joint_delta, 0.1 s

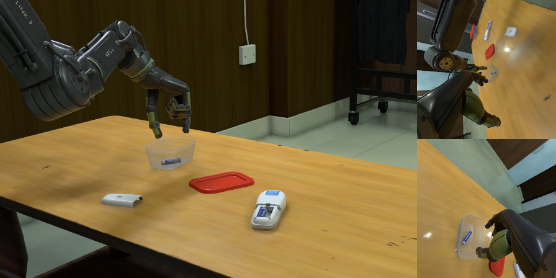R joints 25 12 -31 86 -11 -82 40, 537 -190 82, -6 -19 -98, 96 -27 0, 33, tips 15 14 125, 15 80 126, 7 43 74, -10 41 66, -21 39 59. L joints 51 33 -83 116 24 -53 -1, 422 1 155, 50 7 -86, -16 99 -1, 88, tips 15 5 124, 24 -98 126, 6 -98 125, -10 -41 66, -21 -39 60. Torso joints 205. Camera -466 -1158 430, 73 63 -26, 65 -76 -3

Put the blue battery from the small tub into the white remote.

R514502460460501512546499t500500500i500500500m500500500r500500499l499500500 Lt500501500i500500500m500500500r500500500l500500500
